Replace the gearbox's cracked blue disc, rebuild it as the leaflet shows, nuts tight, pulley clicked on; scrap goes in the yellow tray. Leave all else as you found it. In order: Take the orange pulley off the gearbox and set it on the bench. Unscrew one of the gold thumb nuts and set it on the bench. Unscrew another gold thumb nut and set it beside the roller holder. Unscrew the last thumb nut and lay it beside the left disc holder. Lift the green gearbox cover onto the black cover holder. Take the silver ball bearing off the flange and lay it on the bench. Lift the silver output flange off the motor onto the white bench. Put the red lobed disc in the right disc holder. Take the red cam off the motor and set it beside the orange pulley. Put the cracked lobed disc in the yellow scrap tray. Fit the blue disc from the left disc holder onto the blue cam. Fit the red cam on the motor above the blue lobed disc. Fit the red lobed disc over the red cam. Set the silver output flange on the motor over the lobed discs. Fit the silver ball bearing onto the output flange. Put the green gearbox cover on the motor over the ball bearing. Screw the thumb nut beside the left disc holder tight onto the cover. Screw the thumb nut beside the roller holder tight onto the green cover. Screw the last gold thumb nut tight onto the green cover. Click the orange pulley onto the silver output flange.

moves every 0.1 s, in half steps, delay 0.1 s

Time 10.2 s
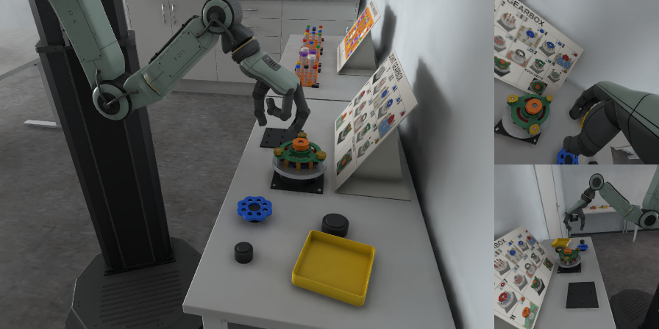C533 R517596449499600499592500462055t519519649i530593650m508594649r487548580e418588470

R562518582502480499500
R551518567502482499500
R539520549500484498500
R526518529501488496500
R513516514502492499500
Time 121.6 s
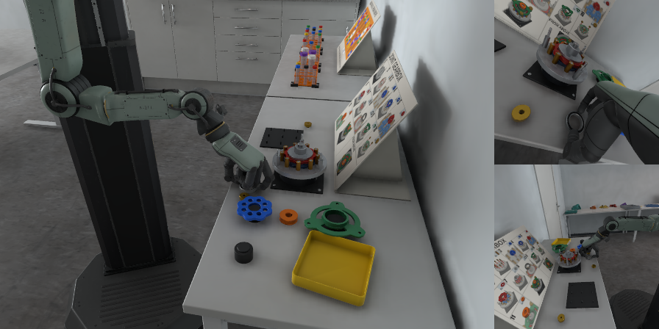C533 R497648454500600500590500456026t522525629i522587631m508554576r486551567e383589477

R500482500m500500507r500499506
R500474500m500500507r500499507
R500470500m500500507r500499506
R500476500m500499506r500499505
R500484500r500499503
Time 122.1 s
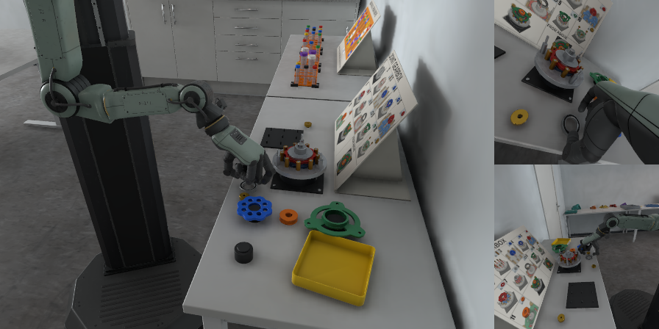C533 R497643454500600500590500456029t522523629i522589631m508553585r486549576e383589477

Rr500500502
Rm500500501
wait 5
Rt500499501i499501502m500500501
Rt500494509i500509511m499501514
Rt500482518i502522518m499511537
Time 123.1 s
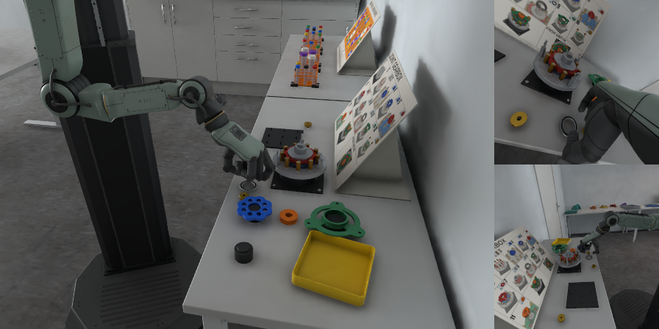C533 R497641454500600500590500456029t522523629i522590631m508553590r486549580e383589477

Rt499471517i507530515m499544555
Rt500471509i506522507m501571544
Rt498482501i506509501m501554521
Rt498493499i503504499m501532503
Rt498497499m501511499
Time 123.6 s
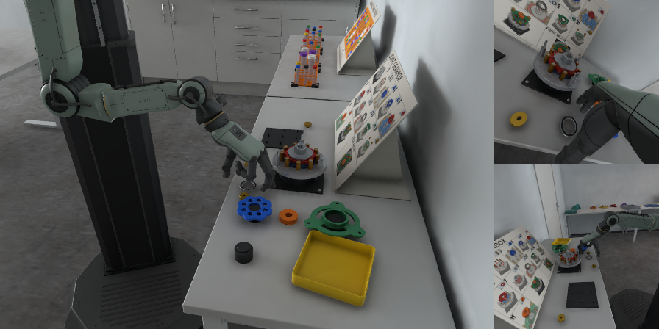C533 R497641454500600500590500456110t522490648i528623650m507614650r486549580e383589477

Ri501503499m501507500
hold
Rt500502501i501499501m500499501
R500492500t500509501i500493501m500495500
R502478500t500513501i500489501m500491500
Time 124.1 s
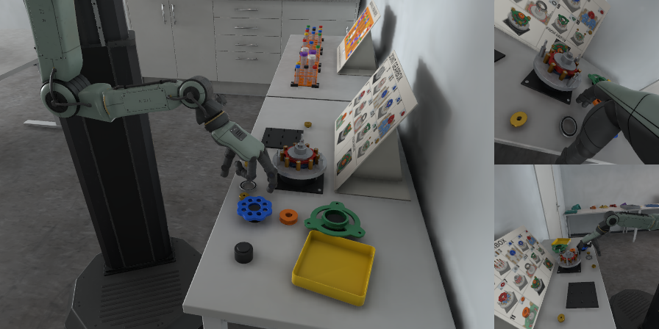C533 R497641454500600500590500456115t520487647i531626649m508625650r486549580e383589477

R504456501t500514501i500489500m500489500
R506432501500498500500t500511500m500489500
R513414505500494502500t500511500i500495499m500489500
R524404510501494502500t500511500i500493500m500489500
R542406515502492500500t500511500i500490500m500489500
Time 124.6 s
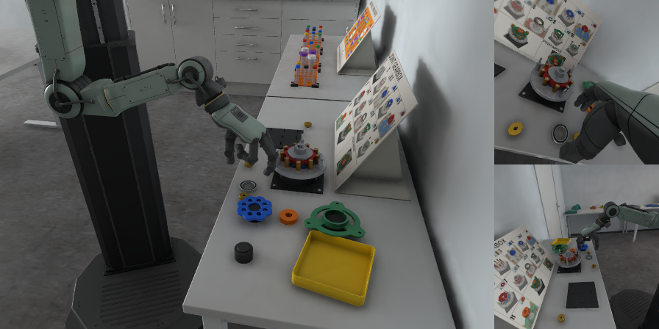C533 R499626455501600499591499458086t520506649i531611650m508610650r486549580e386589476

R557414521500488502500t500511500i500489500m500489500
R576436527500486502500t500509500i500489500m500489500
R591462533502484500500t500509500i500489500m500489500
R591490533502482500500t500501500i500490500m500495500
R583514529500484500500t500502500i500495500m500495500
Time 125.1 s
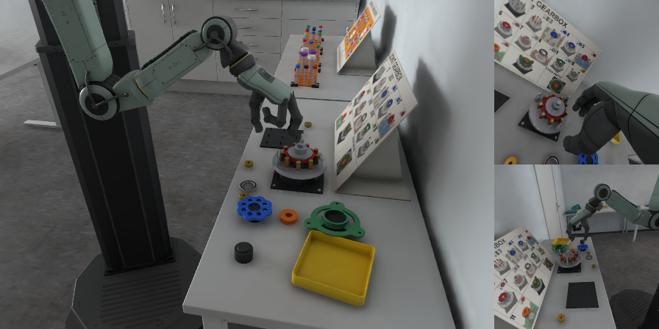C533 R516606462500600500595500468053t520521649i531595650m508592650r486549580e410589474

R564530523500488498500t500498500i500499500m500499500
R543538517500490498500t500504499i500499499m500497499r500500499
R522534510500492498500t500501500i500498500m500499500r500499500
R509526504i500499500r500499500
R502516500t500504500i500497500m500498500r500500499
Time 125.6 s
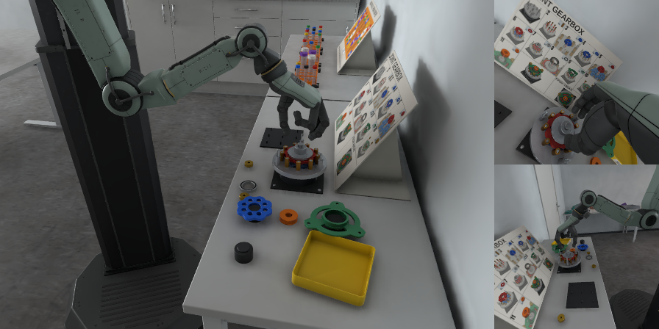C533 R532613467499600500598501480045t520524648i531589650m508588649r486548579e422587473

Rt500501500i500499500m500501500r500501500
Rm500501500
Ri500501500m500501500r500500501
hold
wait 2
R500512498500498500500
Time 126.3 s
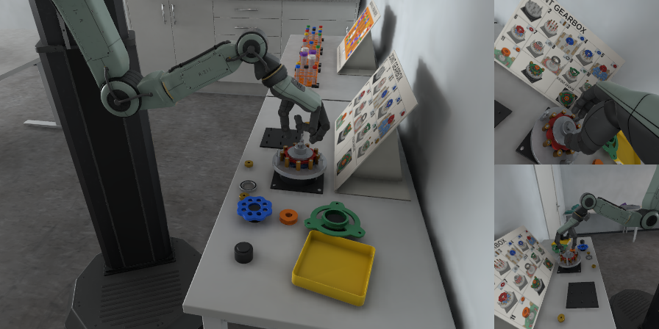C533 R532615467500600500598500480044t520524649i531588650m508588650r486548580e421587473

R502524499
R502530500
R500530500
R500522500
R498516500
